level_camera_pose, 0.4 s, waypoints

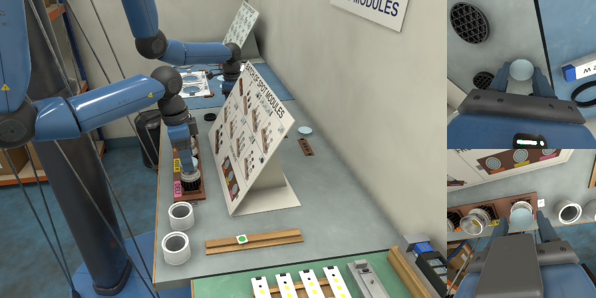R -116 497 699, 12 99 2, 15 0 -99, 61. L 15 586 1184, 0 100 0, 40 0 92, 48. Base. Camera 605, -2 56 83, 100 4 0
R471624425512599502515500401061 L504647546500600500540500592048 B500500500

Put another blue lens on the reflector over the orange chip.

R471621425512599502514500401061 L504647546499600500540500591044
